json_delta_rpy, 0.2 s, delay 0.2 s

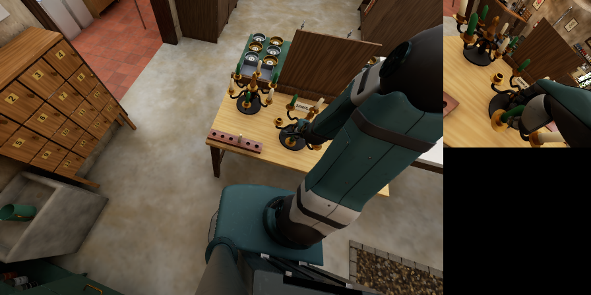R 440 -78 199, -1 -2 -100, 98 -21 -1, 11, tips 14 34 124, 24 59 124, 6 60 124. Base. Camera -1 184 886, 43 7 -90, 17 -98 0

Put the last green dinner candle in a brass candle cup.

{"arm": {"position": {"x": 0.3, "y": 0.0, "z": 1.0}, "grip": 0.20, "thumb": {"thumb_x": -0.2, "thumb_y": -5.2, "thumb_z": -0.4}, "index": {"index_x": 0.0, "index_y": 5.5, "index_z": 0.2}, "middle": {"middle_x": -0.8, "middle_y": 4.6, "middle_z": 0.2}}}
